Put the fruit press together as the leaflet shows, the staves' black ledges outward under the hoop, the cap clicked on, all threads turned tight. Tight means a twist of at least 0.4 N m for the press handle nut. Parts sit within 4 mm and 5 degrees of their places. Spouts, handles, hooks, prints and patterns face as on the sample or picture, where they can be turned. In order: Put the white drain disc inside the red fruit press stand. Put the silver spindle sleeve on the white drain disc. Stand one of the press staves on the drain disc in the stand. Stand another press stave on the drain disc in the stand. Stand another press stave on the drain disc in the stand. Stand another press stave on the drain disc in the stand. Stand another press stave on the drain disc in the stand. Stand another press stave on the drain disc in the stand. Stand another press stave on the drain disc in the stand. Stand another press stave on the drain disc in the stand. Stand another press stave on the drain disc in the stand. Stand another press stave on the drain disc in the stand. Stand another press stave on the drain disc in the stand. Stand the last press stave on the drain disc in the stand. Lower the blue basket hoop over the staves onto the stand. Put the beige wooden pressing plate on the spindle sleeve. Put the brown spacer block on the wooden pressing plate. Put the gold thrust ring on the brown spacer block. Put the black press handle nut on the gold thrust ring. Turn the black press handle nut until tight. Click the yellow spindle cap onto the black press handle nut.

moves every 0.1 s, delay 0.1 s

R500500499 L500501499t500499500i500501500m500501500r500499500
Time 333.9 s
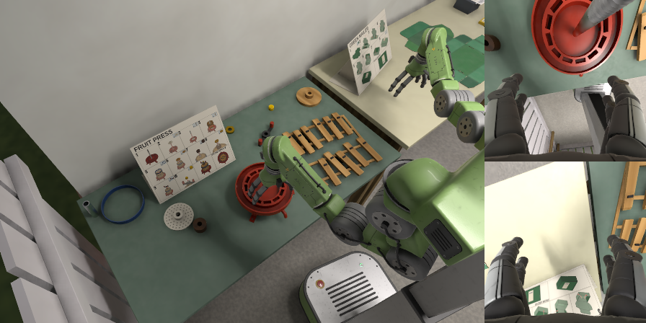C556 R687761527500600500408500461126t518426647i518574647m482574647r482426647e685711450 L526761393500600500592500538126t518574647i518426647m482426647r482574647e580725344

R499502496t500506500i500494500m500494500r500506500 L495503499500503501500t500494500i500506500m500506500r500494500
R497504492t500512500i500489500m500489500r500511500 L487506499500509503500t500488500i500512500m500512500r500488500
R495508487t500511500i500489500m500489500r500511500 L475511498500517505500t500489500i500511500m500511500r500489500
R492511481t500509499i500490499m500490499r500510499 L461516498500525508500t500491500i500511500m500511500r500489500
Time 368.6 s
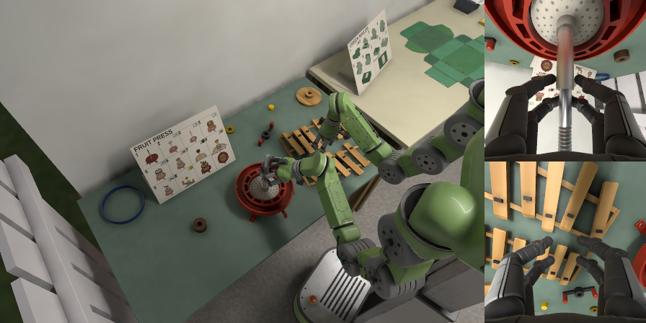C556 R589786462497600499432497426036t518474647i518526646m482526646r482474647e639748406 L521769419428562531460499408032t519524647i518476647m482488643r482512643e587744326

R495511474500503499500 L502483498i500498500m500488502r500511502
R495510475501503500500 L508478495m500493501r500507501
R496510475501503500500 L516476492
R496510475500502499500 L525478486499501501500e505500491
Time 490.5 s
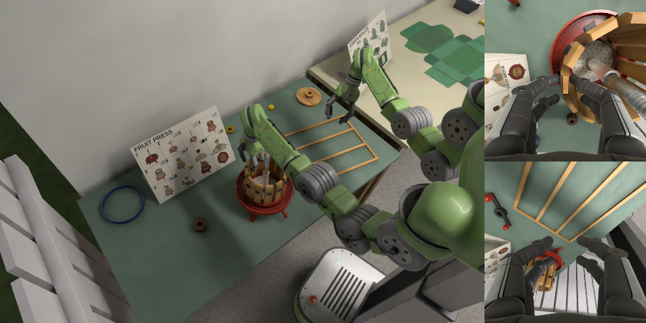C556 R598758479476592469589508455035t519474647i518526647m482526647r482474646e640708427 L508766431499600501559502419015t519515646i518483647m482482647r482536647e554704367

Lt500516500i500486500m500487500r500511500
Lr500506500
Lr500501500
Lr500497500
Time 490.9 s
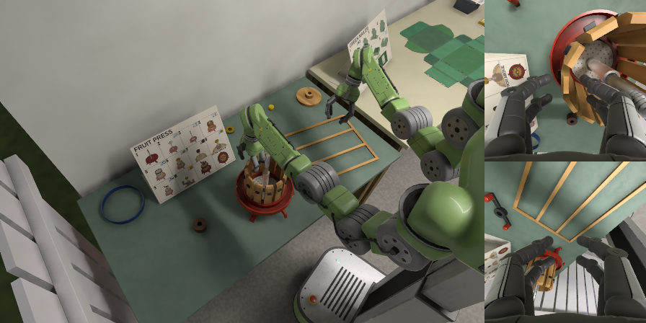C556 R598758479476592469589508455035t519474647i518526647m482526647r482474646e640708426 L508766431499600501559502419045t519530646i518470647m482469647r482545647e554704367

L500500499r500496500
L500492498r500495499
L498483497r500495500
L490476494501499498500r500495500
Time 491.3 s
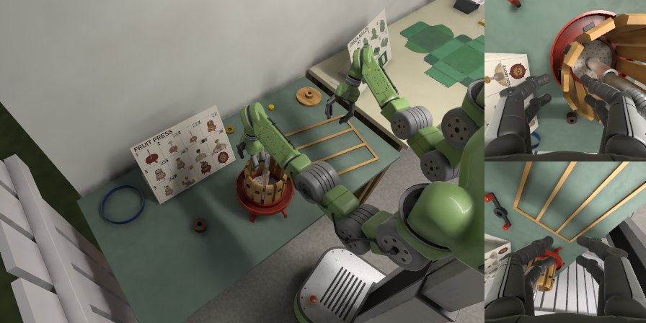C556 R598758479476592468589508455035t519474647i518526647m482526647r482474646e640708427 L508761431499600501559502419045t519531646i518469647m482469647r482539647e554702366

L479474489502497495500r500496500
L464485481502496492500r500496500
L454501473501499491500r500495500
L458518466501511494500r500495500
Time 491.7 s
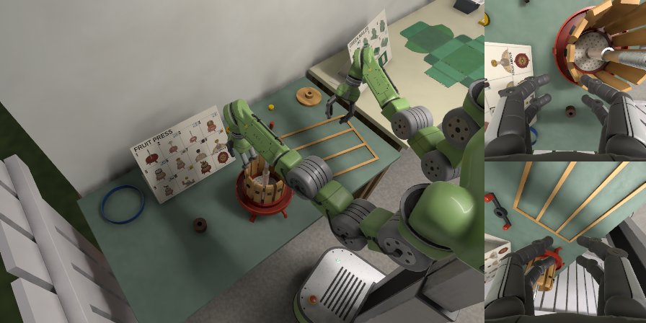C556 R598758479476592469589508455035t519474647i518526647m482526647r482474646e640708426 L494756424509600503561497421045t519531646i518469647m482469647r482535647e542694365

L469530462502523499500r500496500
L484539459502533503500
L495542458501539505500
L501543458501541506500
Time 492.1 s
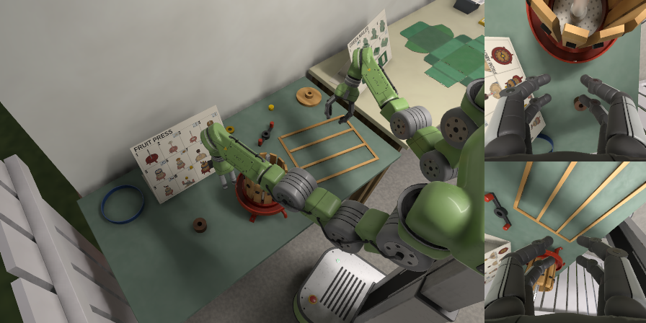C556 R598758479476592469589508455035t519474647i518526647m482526647r482474646e640708426 L485772407509600501520499402045t519530646i518469647m482469647r482532647e539706357

L503542457501540505500
L504540458501537504500
L504536460501534503500
L504530466500529503500
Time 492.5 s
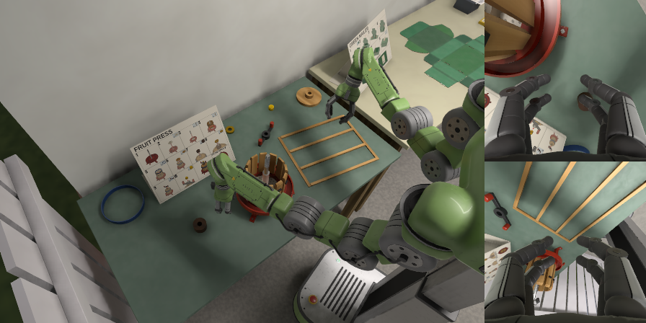C556 R598758479476592468589508455035t519474647i518526647m482526647r482474646e640708427 L486789389503600500465501406045t519531646i518469647m482469647r482531647e547723344

L504524472500524502500
L503518479500517502500
L503512487500511501500
L502506493
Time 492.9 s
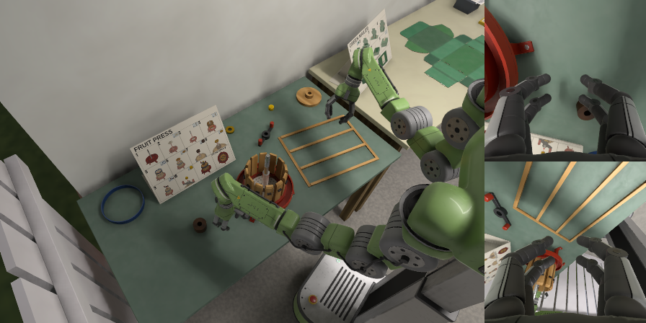C556 R598758479476592469589508455035t519474647i518526647m482526647r482474646e640708427 L487797380500600500441500419045t519531646i518469647m482469647r482531647e552729338

L500502497500501500500
hold
hold
L501501500
hold
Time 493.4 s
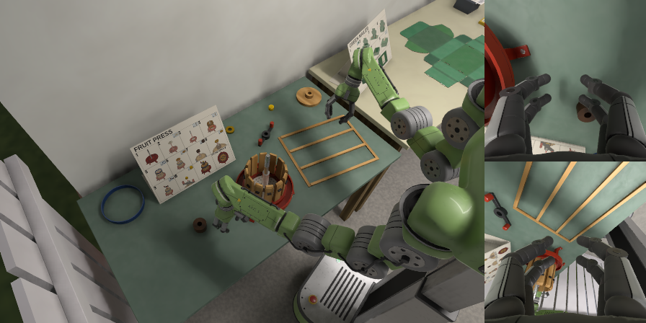C556 R598758479476592469589508455035t519474647i518526647m482526647r482474646e640708427 L486797379500600500440500420045t519531646i518469647m482469647r482531647e552730338

L501501500
L501501500
hold
hold
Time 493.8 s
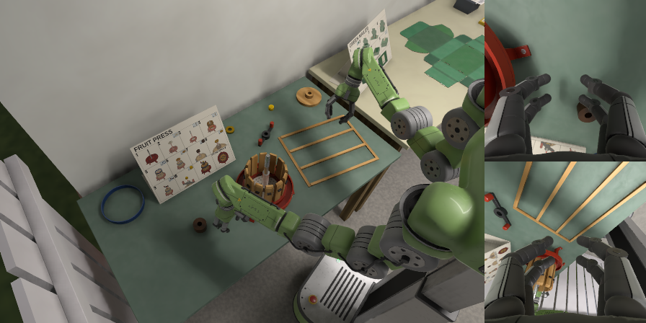C556 R598758479476592469589508455035t519474647i518526647m482526647r482474646e640708427 L487797380500600500440500420045t519531646i518469647m482469647r482531647e552730338

hold
B504502500
B510506500
L499502500 B517510500
B524514500
